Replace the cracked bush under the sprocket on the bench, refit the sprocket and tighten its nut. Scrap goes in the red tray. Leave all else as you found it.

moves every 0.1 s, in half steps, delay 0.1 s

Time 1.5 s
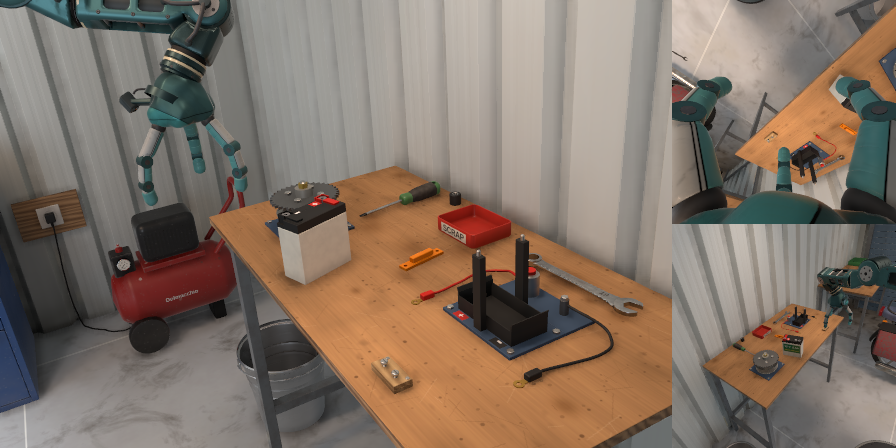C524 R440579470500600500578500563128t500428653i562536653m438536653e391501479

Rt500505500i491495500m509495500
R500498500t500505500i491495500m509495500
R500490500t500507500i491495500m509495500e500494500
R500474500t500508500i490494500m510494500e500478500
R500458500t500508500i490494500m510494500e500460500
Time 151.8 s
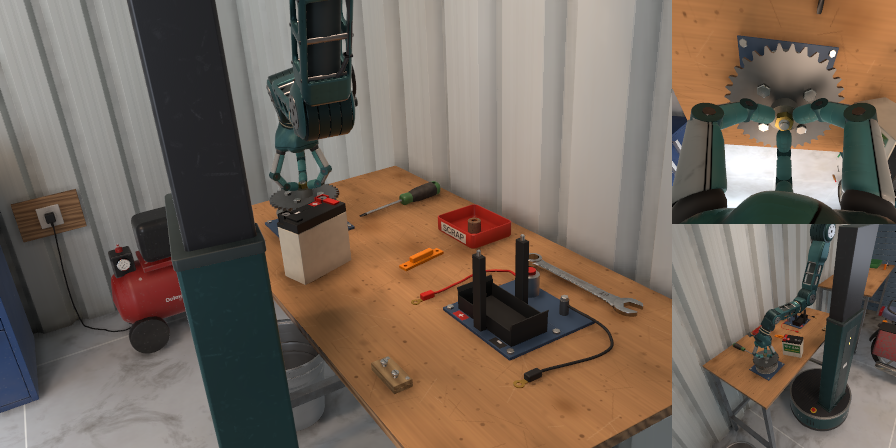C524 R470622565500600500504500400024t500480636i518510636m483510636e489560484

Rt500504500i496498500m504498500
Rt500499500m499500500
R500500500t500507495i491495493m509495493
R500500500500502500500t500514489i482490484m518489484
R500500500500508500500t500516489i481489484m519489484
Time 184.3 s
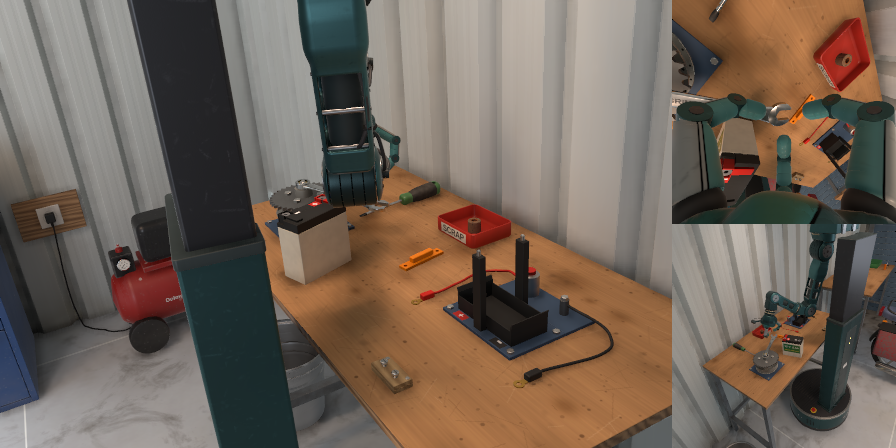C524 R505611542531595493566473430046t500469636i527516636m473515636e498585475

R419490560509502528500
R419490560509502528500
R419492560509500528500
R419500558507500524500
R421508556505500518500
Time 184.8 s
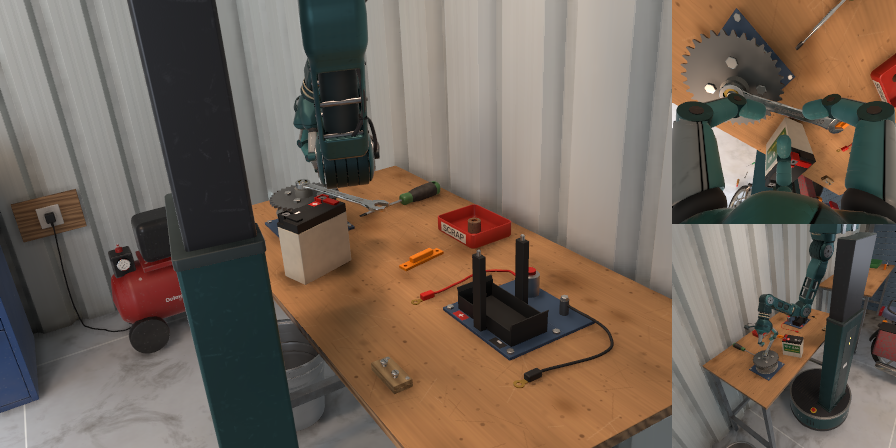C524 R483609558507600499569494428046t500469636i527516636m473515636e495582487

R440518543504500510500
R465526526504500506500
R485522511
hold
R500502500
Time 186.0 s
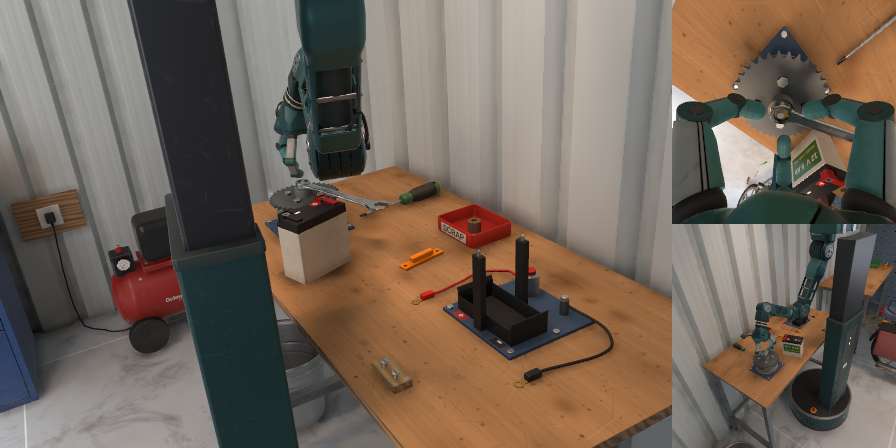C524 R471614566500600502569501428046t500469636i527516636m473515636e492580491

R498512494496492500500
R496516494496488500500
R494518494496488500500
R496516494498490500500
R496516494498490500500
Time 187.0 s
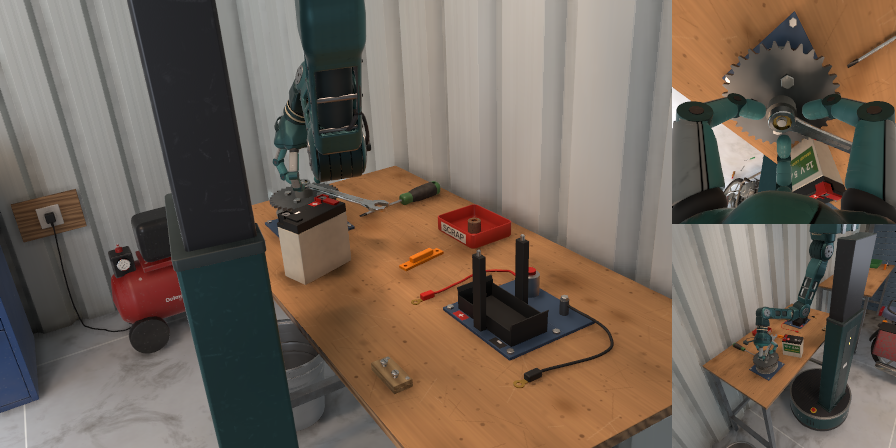C524 R470621564500600498577498437046t500469636i527516636m473515636e492580491

hold
Rt500503500i496498500m504498500
hold
Rt500505500i496498500m504498500
Rt500504500i496498500m504498500
Rt500504500i496498500m504498500
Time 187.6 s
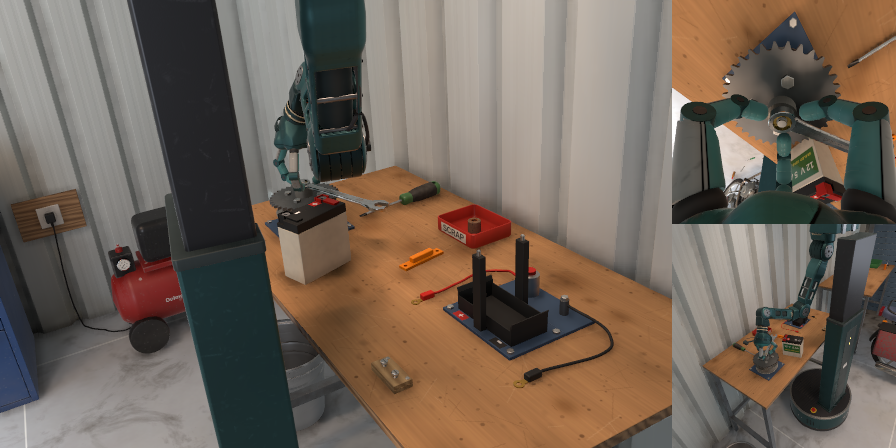C524 R470621564500600498577498437038t500472636i524514636m477513636e492580491

Rt500503500i496498500m504498500
Rt500498500i496498500m504498500
Ri496498500m504498500
Ri496498500m499500500
Rt500505498i495497497m505497497
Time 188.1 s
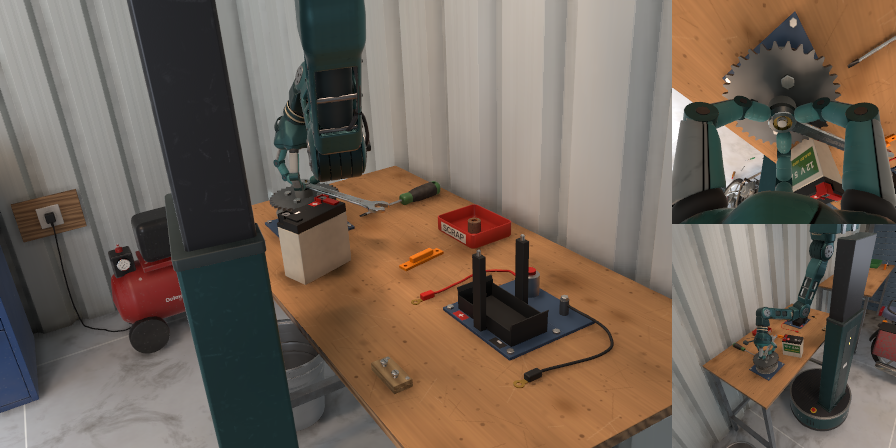C524 R470621564501600498577498437030t500474636i519511637m481511637e492580491

Rt500513494i486492489m515491489
Rt500519489i478487480m523487481
Rt500515491i481489484m520488484
hold
Rt500517489i478488481m523487481
Rt500518488i476486478m525486478
hold
hold
Rm525486478
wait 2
R500500500498500498500
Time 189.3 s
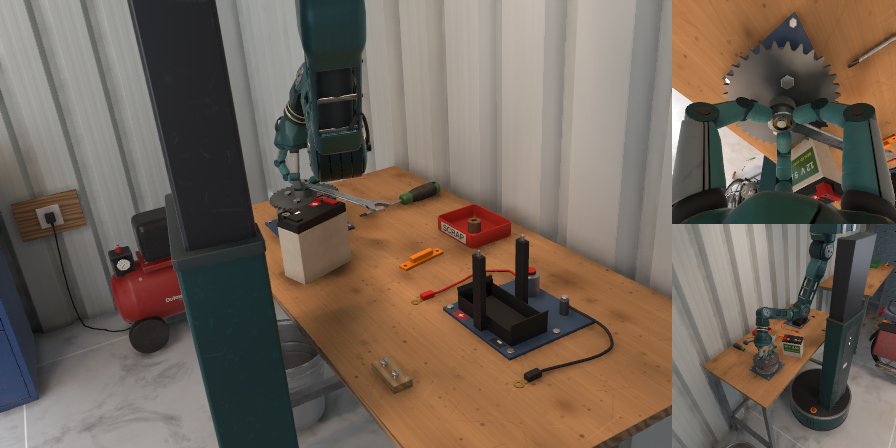C524 R470621564500600498577499437027t500476636i518510636m482511636e492580491

R502500500498500496500
R502500500496500494500
R502500500494500494500
R502500500494500494500
R502498500494500492500t500515490i479489483m522489482
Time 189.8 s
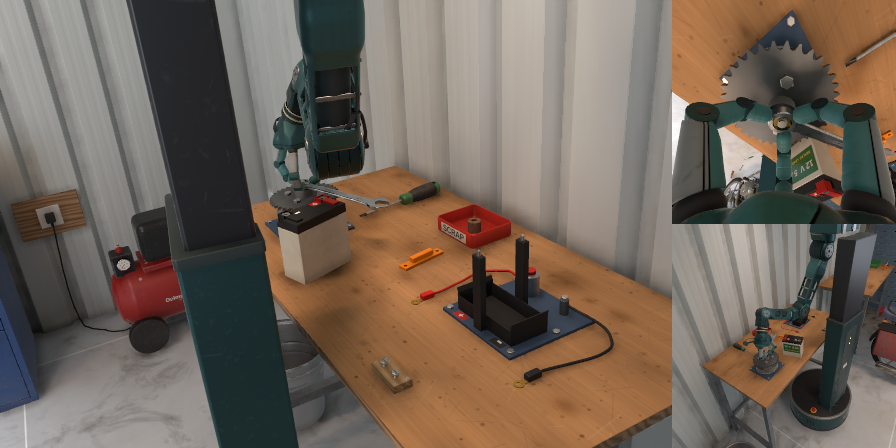C524 R470621564504600495577494437027t500477635i518510636m482511636e492579492

Rt500514491i480489484m521489483
R502496500t500516489i478488481m523488480
Rt500518488i476487478m525487477
R502496500i476487478m525487477
R502496500i476487479m525487478
Ri476487479m525487478
Ri476487479m525487478
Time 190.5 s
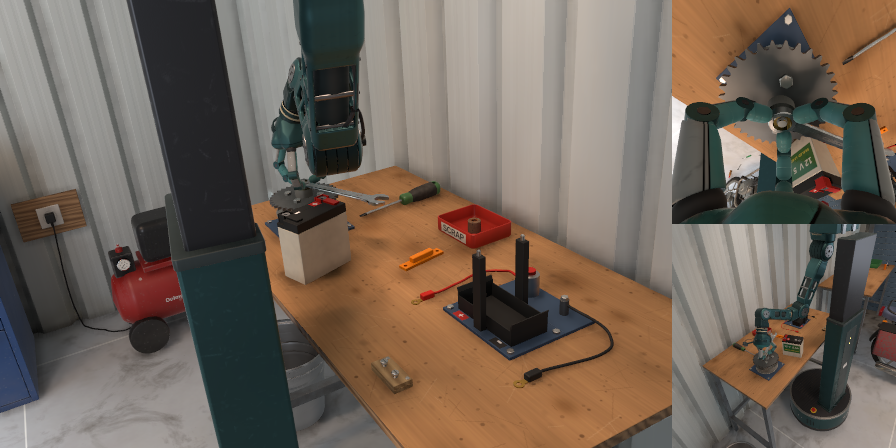C524 R470621564507600493577491437027t500477635i518510636m482511636e491578494

Ri476487479m525487478
Ri476487479m525487478
R502496500498500500500i475487478m526487477
R502494500496502500500i475488478m526487477
R502492500496502498500i475488478m526487477
R500490500i475488478m526487477
R500490500i475488478m526488477
R502488500i475488478m526488477
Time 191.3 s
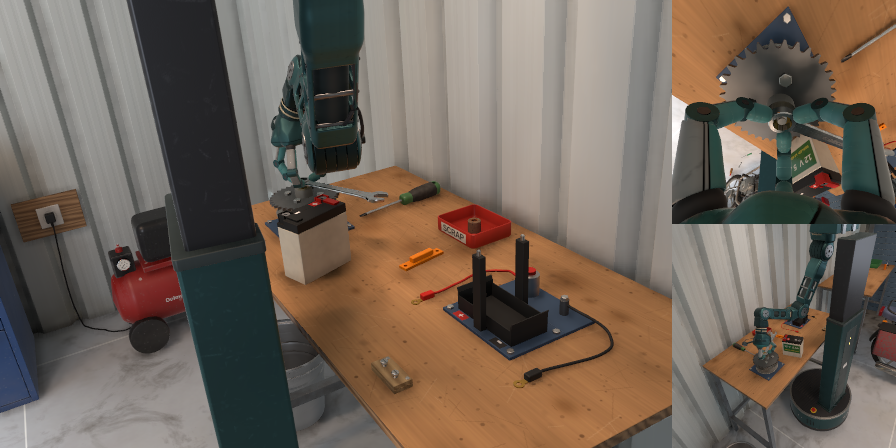C524 R470620564507599492576489436027t500477635i518510636m482511636e490578495

R502488500t500515491i479490483m523490482
R500488500t500512492i482492486m520492485
Ri482492486m520492485
R498496498i481492486m520492485
Rt500514491i479491483m522490482
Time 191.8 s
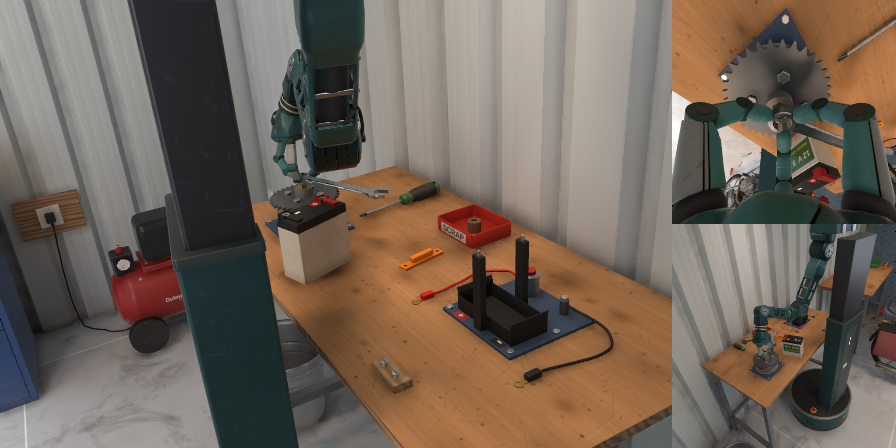C524 R470617564507599492576489436027t500476635i518510636m482511636e490577495

Rt500516490i477489481m524489480
R502496500t500518488i475488478m526488477
R506484498i475488478m526488477
R514474493498502500500i475488479m526488477
R539476476498506498500i475488479m526488477
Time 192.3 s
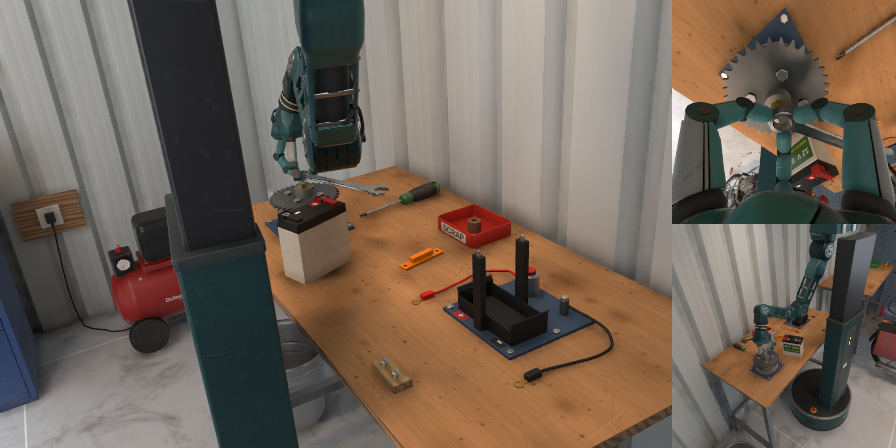C524 R471615564507599492576489436027t500477635i518510636m482511636e491577495

R566488457498510498500i475488479m526488477
R587502446498512498500i475488478m526488477
R593512442500512500500i475488478m526488476
R595518442500512500500i475488478m526488476
R593520442498510498500i475488478m526488476
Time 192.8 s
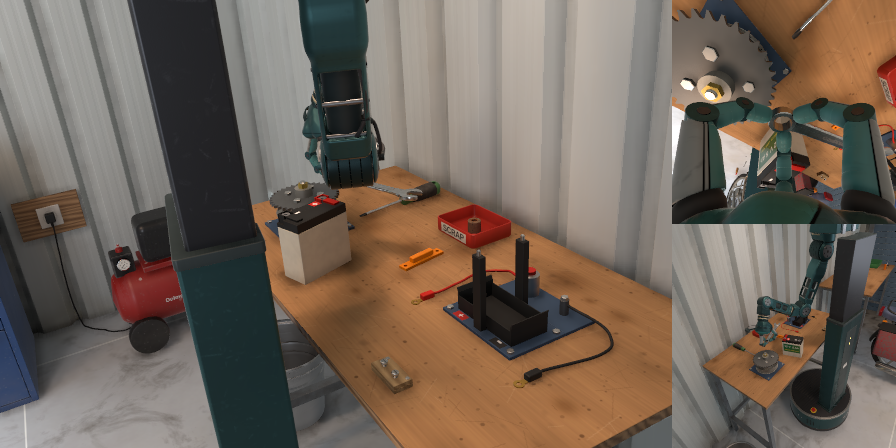C524 R490615552506599492570490429027t500477635i518510636m482511636e497582486

R593520442498508498500i475488478m526488477
R593520442498506498500t500518489i475488478m526488477
R593520444498504498500i475488478m526488477
R593520444498504498500i475488478m527488477
R593520442498504498500i475488478m527488476
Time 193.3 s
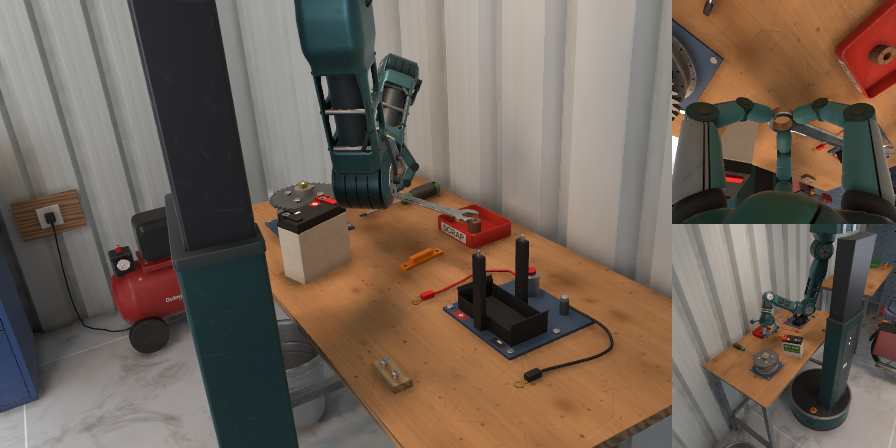C524 R515620537505599491565490425027t500477635i518510636m482511636e502586472

R593520442498504496500i475488478m527488476
R593520444498504496500i475488478m527489477
R593520444498506498500i474488478m527489477
R593520442498506498500t500517489i474488478m527489477
R593520444498506498500i474488478m527489476
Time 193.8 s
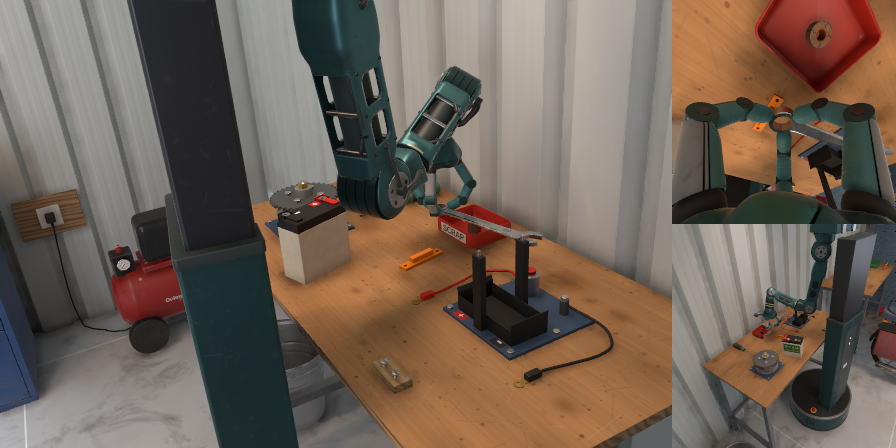C524 R540626522505599491562490422027t500477635i518510636m482511636e505586466

R595520444i474488478m527489476
R595520444498504498500i474488478m527489476
R593524444498506498500i474488477m527489476
R589528446498506498500i474488477m527489476
R576538456498504498500i474488477m527489476
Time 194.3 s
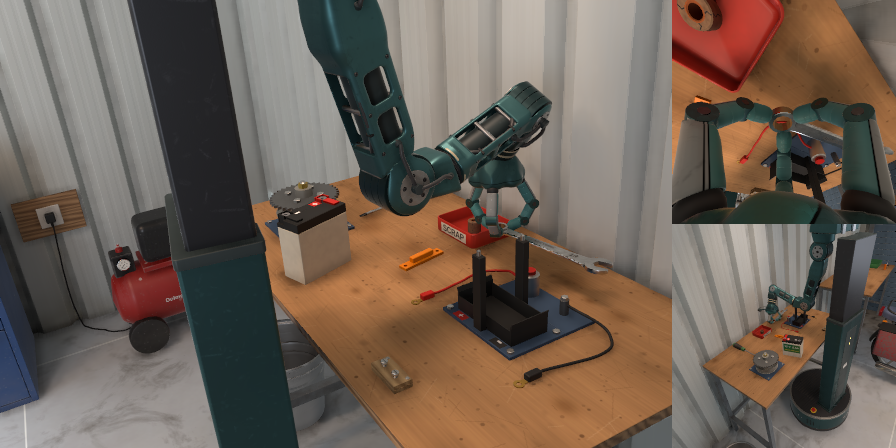C524 R564632507505599491558490419027t500477635i518510637m482511636e514585466

R558544465498504496500i474488477m527489476
R531542481i474488477m527489476
R510536492i474488477m527489476
R502526500i474488477m527489476
R500518500i474488477m527489476
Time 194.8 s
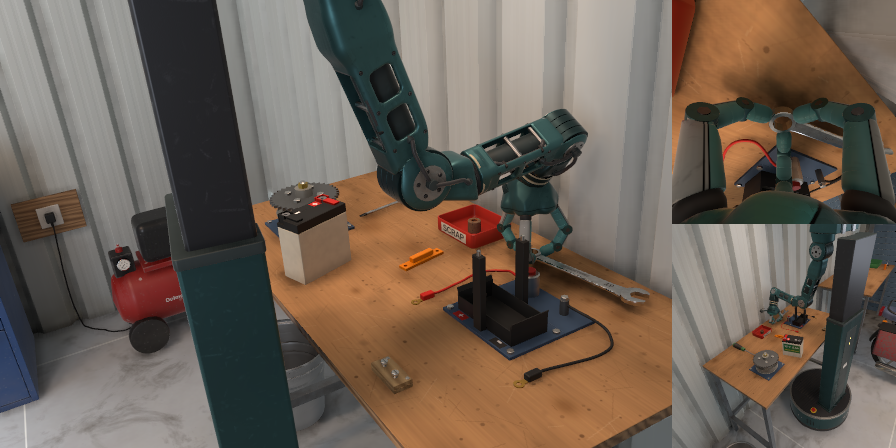C524 R574643500505599490556489418027t500477635i518510637m482511636e520584466

R500508502i474488477m527489476
R498502500498500500500i474488477m527489476
Ri474488477m527489476
Ri474488477m527489476
R500500500500500500500t500513492i479491484m521490483
Rt500505498i492496496m509497496
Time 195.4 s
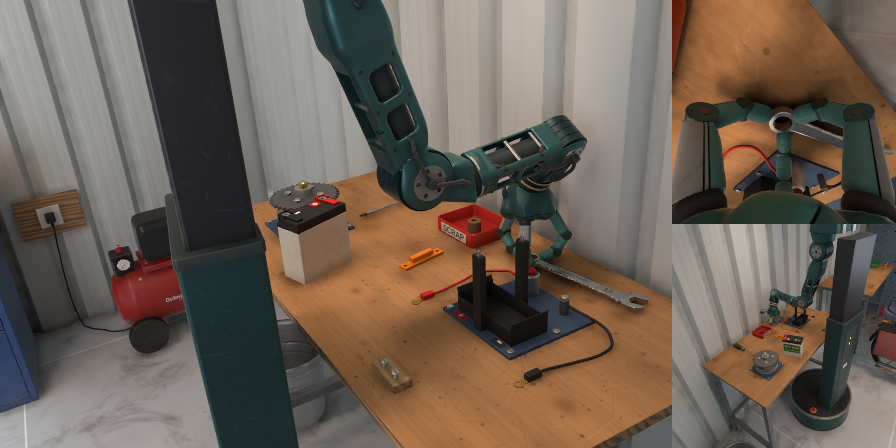C524 R574645500505599490556489418027t500477635i518510637m482511636e520584466

Rt500499500i500500501m500500501
Rt500498500i501501500m499501500
R500498502i502501500m498501500
Rt500498499i502501499m498501499
Rt500495500i506504499m494503499
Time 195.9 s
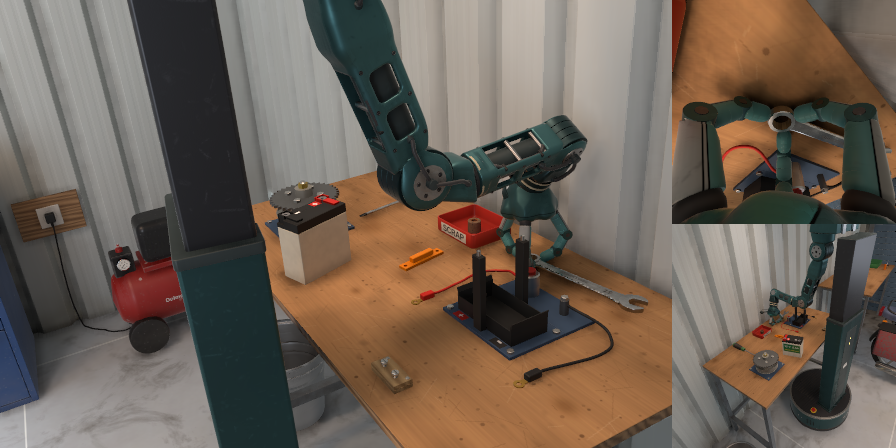C524 R574645500505599490556489418030t500474636i519511637m480511637e521584466

Rt500493501i508505500m493504500
Rt500496501
Rm497502500
hold
hold
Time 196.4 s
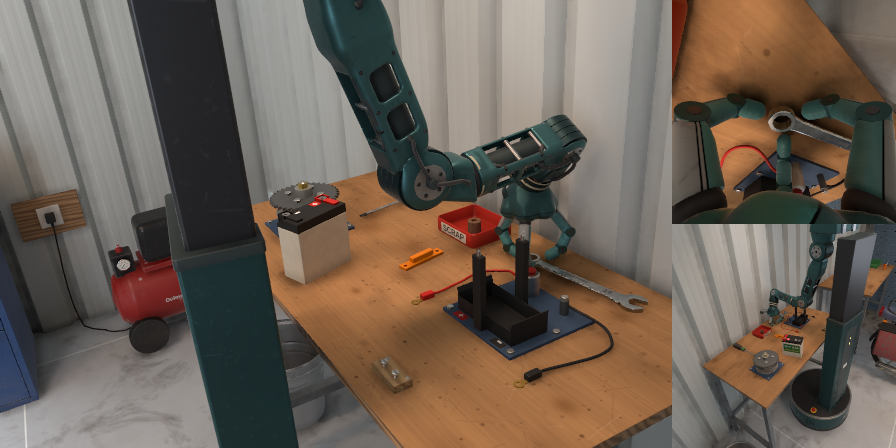C524 R574645501505599490556489418046t500468636i527516637m473516636e521584466

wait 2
R500496498
R500484498
R498470500
R494452500500506500500
R488438499500514500500
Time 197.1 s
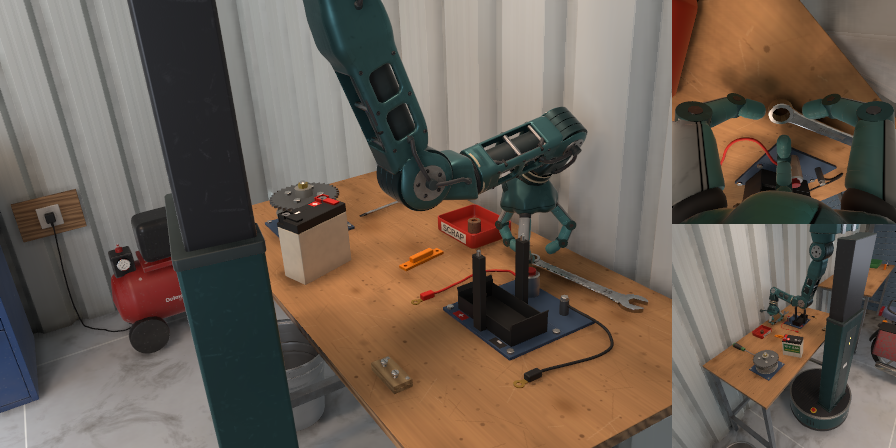C524 R574640500505599490556489418047t500468636i527516637m473516636e520584466

R476428499500524500500
R466424496500532500500
R462424496500534500500
R462430496500532502500
R470444497500526502500
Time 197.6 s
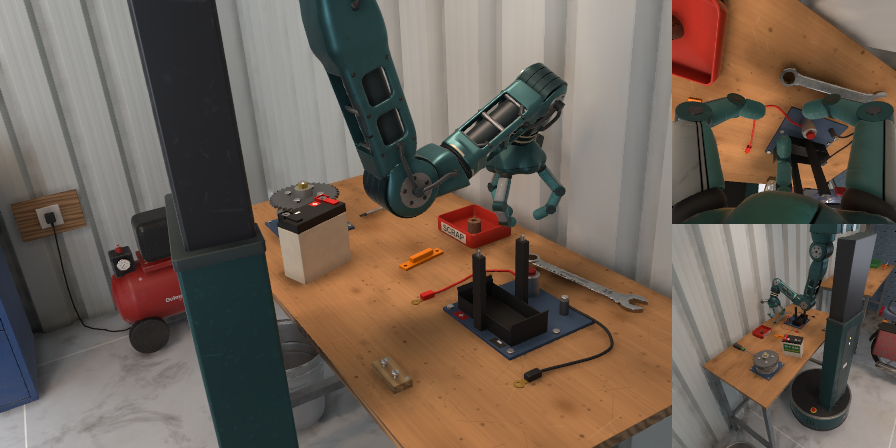C524 R567621500504599489534489407047t500468636i527516637m473516636e515585464

R480462497500518500500
R490480500498510500500
R496494500
hold
hold
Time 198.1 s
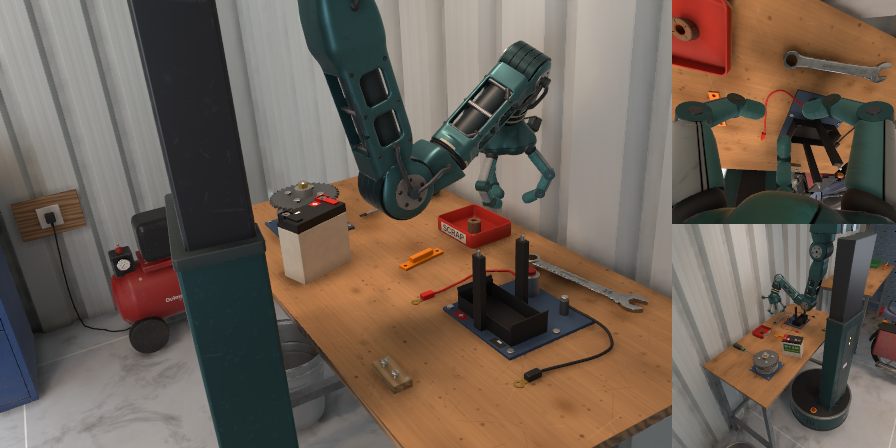C524 R563614499502599488523488403047t500468636i527516637m473516636e513586463

hold
hold
hold
hold
hold
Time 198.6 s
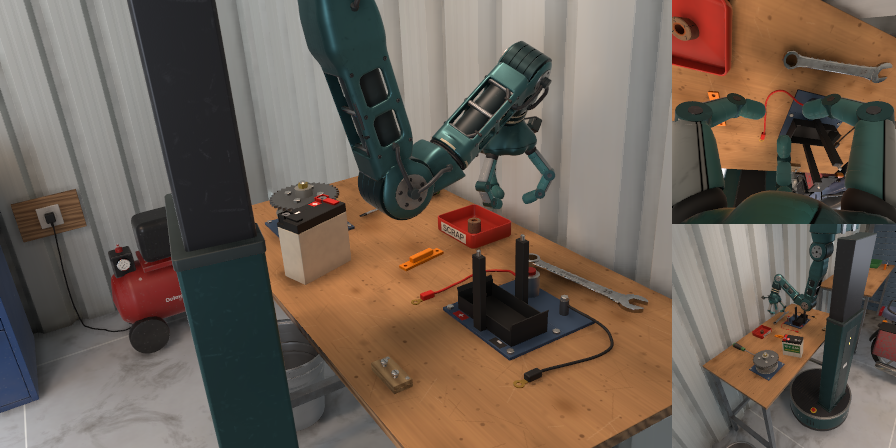C524 R563614499502599488523488403047t500468636i527516637m473516636e513586463

hold
hold
hold
hold
hold
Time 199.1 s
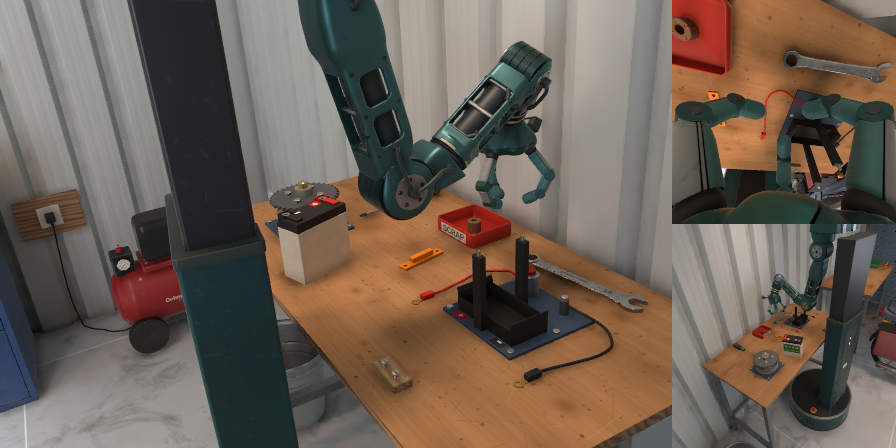C524 R563614499502599488523488403047t500468636i527516637m473516636e513586463

done
